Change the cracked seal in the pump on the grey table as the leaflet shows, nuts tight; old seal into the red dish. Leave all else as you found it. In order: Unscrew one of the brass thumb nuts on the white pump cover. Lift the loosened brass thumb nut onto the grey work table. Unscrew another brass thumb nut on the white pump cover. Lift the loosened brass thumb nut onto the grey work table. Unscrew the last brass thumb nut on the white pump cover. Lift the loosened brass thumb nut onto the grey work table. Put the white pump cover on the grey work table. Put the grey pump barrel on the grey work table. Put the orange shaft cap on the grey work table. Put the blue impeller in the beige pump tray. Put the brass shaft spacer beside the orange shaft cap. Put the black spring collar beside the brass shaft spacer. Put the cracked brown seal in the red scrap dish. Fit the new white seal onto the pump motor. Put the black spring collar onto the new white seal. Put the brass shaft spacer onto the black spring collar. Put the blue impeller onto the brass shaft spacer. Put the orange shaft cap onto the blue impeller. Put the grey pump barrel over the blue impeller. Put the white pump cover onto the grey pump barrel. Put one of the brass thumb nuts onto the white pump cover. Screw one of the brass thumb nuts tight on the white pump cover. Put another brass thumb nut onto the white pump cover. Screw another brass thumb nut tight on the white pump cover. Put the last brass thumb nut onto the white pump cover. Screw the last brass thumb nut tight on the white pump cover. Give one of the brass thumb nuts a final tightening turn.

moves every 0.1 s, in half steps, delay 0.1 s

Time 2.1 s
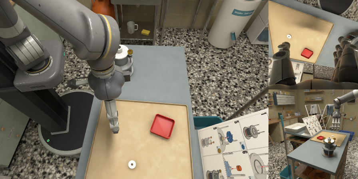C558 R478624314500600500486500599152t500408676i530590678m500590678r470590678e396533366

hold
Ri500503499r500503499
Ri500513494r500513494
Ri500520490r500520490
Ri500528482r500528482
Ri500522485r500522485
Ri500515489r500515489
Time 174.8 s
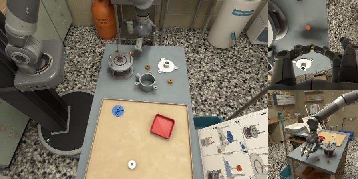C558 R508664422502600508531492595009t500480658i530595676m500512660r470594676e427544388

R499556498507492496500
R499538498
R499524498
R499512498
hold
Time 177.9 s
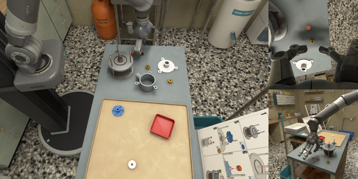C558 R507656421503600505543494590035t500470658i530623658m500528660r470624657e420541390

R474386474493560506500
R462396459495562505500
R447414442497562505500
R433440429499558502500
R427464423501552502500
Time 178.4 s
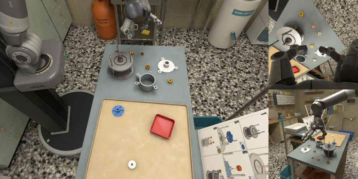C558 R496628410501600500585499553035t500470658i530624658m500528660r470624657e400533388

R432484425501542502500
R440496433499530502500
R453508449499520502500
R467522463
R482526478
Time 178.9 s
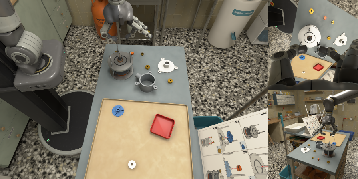C558 R480626392501600501597499525035t500470658i530624658m500528660r470624657e384530385

R493520491
R498512499
R500506500
hold
R500500500
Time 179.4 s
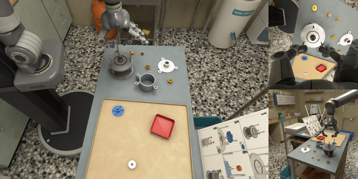C558 R479630390500600500597500525035t500470658i530624658m500528660r470624657e385530385

hold
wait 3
R500520500
R501540502
R501556502
R500564500
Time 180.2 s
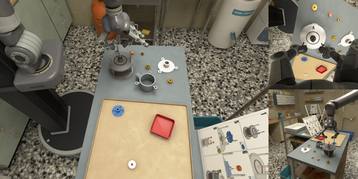C558 R479636391500600500597500525035t500470658i530624658m500528660r470624657e388530385

R500562500
R500554500
R500536500
R500520500
R500508500
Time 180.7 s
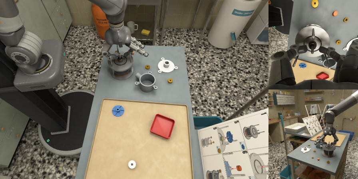C558 R479650391500600500597500525035t500470658i530624658m500528660r470624657e394531386

hold
hold
R498500501
hold
R500500500
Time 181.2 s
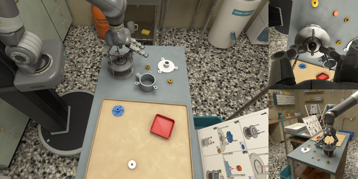C558 R479651391500600500597500525035t500470658i530624658m500528660r470624657e394531386

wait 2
Rt500505500i500501499m500495500
hold
Rm500495500
Rt500504500m500495500
Rm500495500
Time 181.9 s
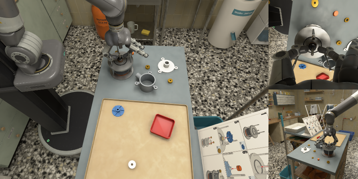C558 R479651391500600500597500525025t500474658i530623659m500522660r470624657e394531386

Rt500503500m500495500
Rt500504499m500495499
Rt500504499m500495500
Rt500504499m500495500
Rt500500499m500498499
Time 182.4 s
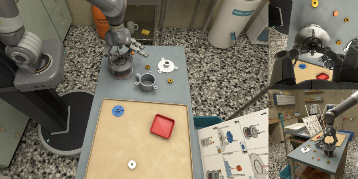C558 R479651391500600500597500525016t500478659i530623659m500517660r470624657e394531386

Rt500502498i500499500m500495497r500498502
Ri500498502r500496504
R500498500t500505498i500497503m500494497r500494505
R500482500i500497502r500494505
R500462500i500496503m500493497r500493505
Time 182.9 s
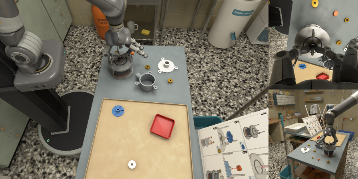C558 R479650391500600500597500525015t500478658i530619662m500516660r470620661e394531386

R500440500t500506497i500495504m500492496r500492506
R500426500i500492506m500491496r500492506
R500420500t500507497m500490496r500492505
R505424503i500496503m500490495r500493505
R524440512499492502500i500498501r500495503
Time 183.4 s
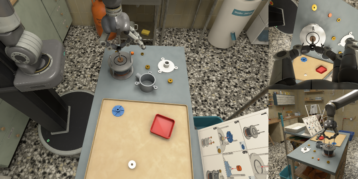C558 R479630391501600500597499525014t500478658i530609669m500516660r470607670e385530385

R547460527501484502500t500507496r500495503
R576500541501474502500i500499501r500498501
R595532553500466500500i500496502r500497501
R606548560499462498500
R606552560503460495500i500497502r500497502
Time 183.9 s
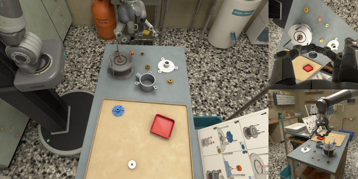C558 R497629401500600500589500546014t500478659i530606671m500516660r470602673e400532387

R596562555504462493500i500496502r500495502
R583578546504466493500
R554598531504478493500i500498501r500498501
R525614514504490493500i500497501r500497501
R507608504504498493500
